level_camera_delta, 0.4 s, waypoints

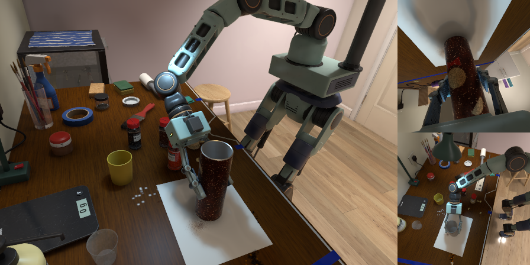R 67 462 463, 46 58 -67, 82 0 57, 71. Camera 568, 4 56 83, 100 -7 0

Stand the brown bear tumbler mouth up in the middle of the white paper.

R500507501500500500485
